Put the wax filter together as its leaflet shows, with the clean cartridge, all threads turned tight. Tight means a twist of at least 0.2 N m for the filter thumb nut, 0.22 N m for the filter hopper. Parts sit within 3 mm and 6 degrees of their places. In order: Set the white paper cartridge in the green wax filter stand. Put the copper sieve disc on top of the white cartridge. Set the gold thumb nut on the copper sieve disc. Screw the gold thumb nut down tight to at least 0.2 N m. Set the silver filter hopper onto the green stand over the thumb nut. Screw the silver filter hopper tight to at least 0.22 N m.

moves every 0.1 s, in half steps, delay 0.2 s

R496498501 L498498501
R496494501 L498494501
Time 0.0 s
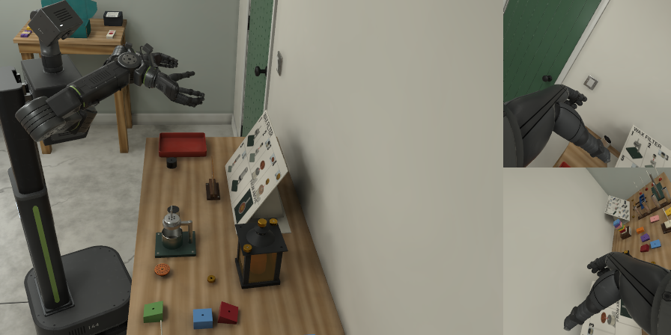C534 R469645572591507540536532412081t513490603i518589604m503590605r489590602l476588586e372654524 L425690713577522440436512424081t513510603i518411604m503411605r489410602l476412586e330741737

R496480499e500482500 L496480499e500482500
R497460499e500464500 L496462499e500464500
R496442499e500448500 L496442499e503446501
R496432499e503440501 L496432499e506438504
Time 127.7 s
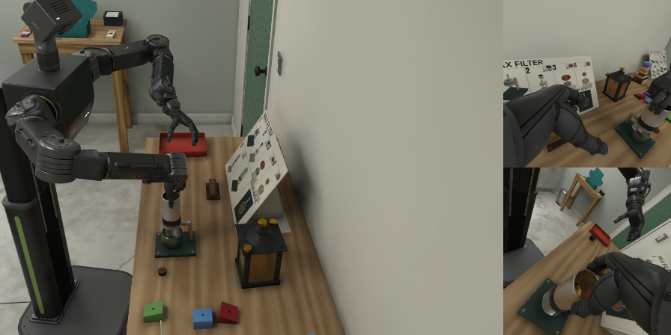C534 R454723535499600498497502600051t512508605i520572605m505571605r491534555l482533550e395659484 L454709599494570429400500508072t513503605i518419606m503418606r489418602l476418589e417669705

R498498501503632497500i498485499r500500498l501500498e442492473
R497498503503628497500m499485497r500500498e465506484
R497498503503626497500r500500498l500500498e482524489
R498498501501630497500
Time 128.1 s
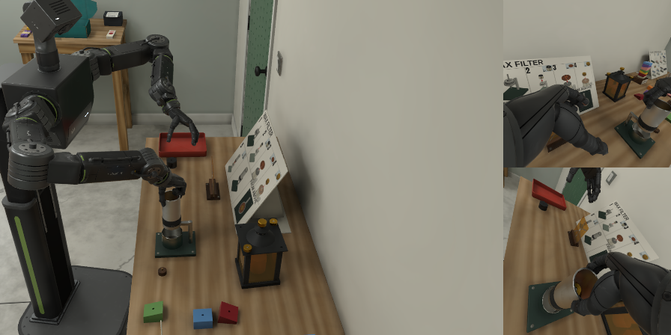C534 R453723535498600498567503575049t513510605i520572605m506572605r492533552l483533547e382659477 L454709599494570429400500508072t513503605i518419606m503418606r489418602l476418589e417669704

R500498500501638496500m500486498r500500498l500500498
R502496499500644494500e566496532
R500498500498648494500e591474551
R501498502498648494500e612436582
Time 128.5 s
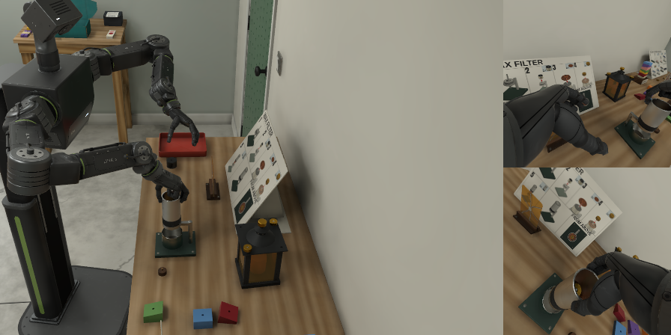C534 R453723535497600500597503523049t513510605i520572605m505571605r492533550l482533545e381661476 L454709598494571429400500508072t513503605i518419606m503418606r489418602l476418589e417669704

R501498502497648497500i499487499r500501499l500501499e621386619
R499498498495648498500e615360653
R499496496494650500500e600366669
R499496496494642500500e578398659
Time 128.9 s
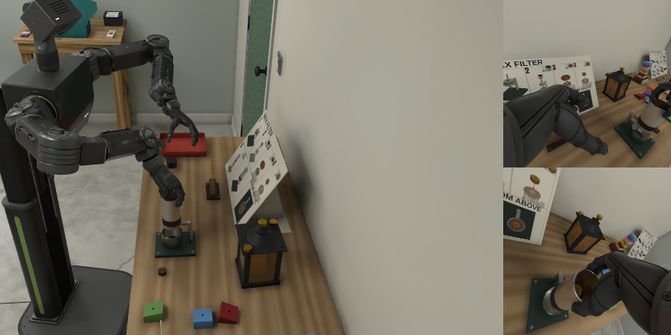C534 R453724536499600503578503438049t511509604i520571605m505571605r492534548l482533544e396654486 L454709598494571429400500508072t513503605i518419606m503418606r489418602l476418589e417669704

R499496496494622500500t504524496i499488499m500488498r500501499l500501499e555434631
R499496496496592499500e536464593
R499496496497556499500
hold
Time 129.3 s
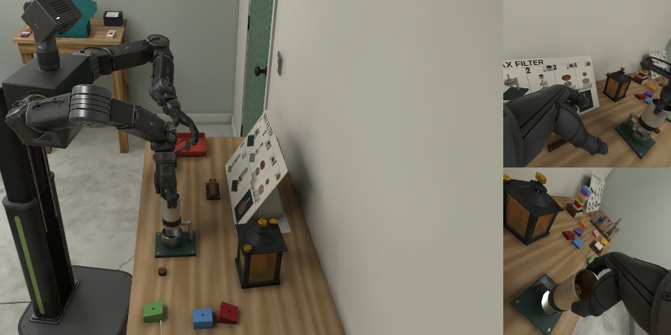C534 R453724536500600501516501401049t512509604i520570605m505570605r492535548l482534543e410636510 L454709599494570429400500508072t513503605i518419606m503418606r489418602l476418589e417669704

Rr500501500
hold
hold
R499496496498494501500t503521497i499490499m500490498e501494508
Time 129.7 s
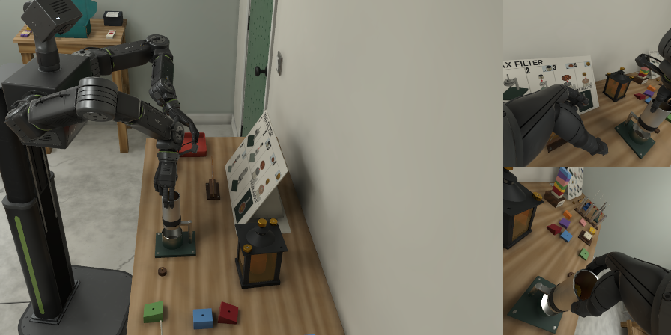C534 R453723535500600501499501400049t512508604i520570605m505570605r492535547l482535543e412633516 L454709599494570429400500508072t513503605i518419606m503418606r489418602l476418589e417669704

R499496496498486501500t501509499i499496500m500496499e496484514
R499496496498464501500t500499500i500501500m500501500e489474512
R499496498499442498500
R499498498500408500500t499499500i501502500m500502500e469486458
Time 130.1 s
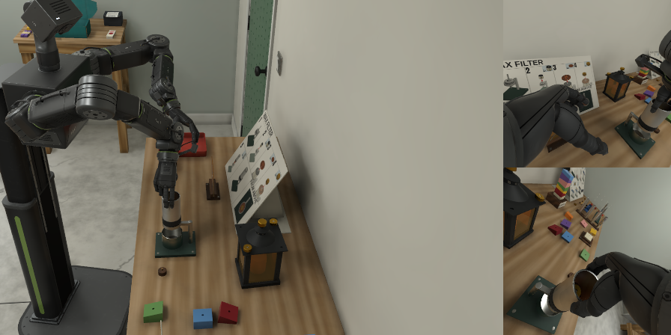C534 R453723535500600501503501400051t513507604i520570605m505570605r492536547l482535543e412633517 L454709599494570429400500508072t513503605i518419606m503418606r489418602l476418589e417669704

R497500499500380500500t499499500i500503500m500503500e454508414
R496500499500362500500t499497500i500505500m500505500e436544368
R496500499502354499500t500495500i500506500m500506500r500500503l501498502e415582339
R496500499502350499500t500496500i500504500r500499503l500499504e398616332
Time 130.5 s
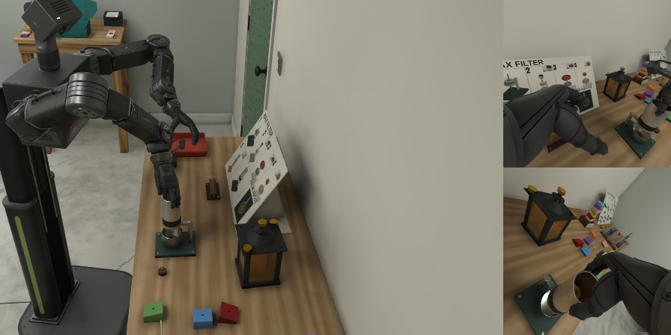C534 R454723535499600500551501414057t512504604i520573605m505573605r492536547l482535543e407630512 L454709599494570429400500508072t513503605i518419606m503418606r489418602l476418589e417669704

R497498499501350497500t501498500r500497504e387630348
R497498497501350496500r500499504l500500502e386630376
R499496496501352496500t500501500r500500504l500500503e399612410
R498496494502358495500t500501500m501500500
